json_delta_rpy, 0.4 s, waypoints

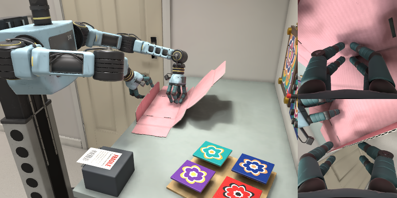R 380 218 88, 43 54 -73, -53 -50 -68, 51, tips 19 -37 131, 19 30 131, -19 37 131, -19 -37 131. L 532 237 25, -8 -32 -94, 67 69 -29, 9, tips 19 13 131, 19 -13 131, -19 -13 131, -19 13 131. Base. Camera 550 -852 517, -13 91 -40, 99 12 -5

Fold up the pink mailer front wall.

{"right": {"position": {"x": -40.8, "y": 10.1, "z": -8.3}, "rotation": {"roll": 0.4, "pitch": -2.4, "yaw": 2.0}, "grip": 0.51, "thumb": {"thumb_x": 0.0, "thumb_y": 0.1, "thumb_z": 0.1}, "index": {"index_x": 0.0, "index_y": 5.9, "index_z": 0.3}, "middle": {"middle_x": 0.0, "middle_y": 0.2, "middle_z": 0.1}, "ring": {"ring_x": 0.0, "ring_y": -0.3, "ring_z": 0.0}}, "left": {"position": {"x": -1.1, "y": 1.9, "z": -9.4}, "rotation": {"roll": -0.6, "pitch": -0.1, "yaw": -0.1}, "grip": 0.24, "thumb": {"thumb_x": 1.0, "thumb_y": 18.0, "thumb_z": 4.0}, "index": {"index_x": 0.0, "index_y": -0.4, "index_z": -0.2}}}
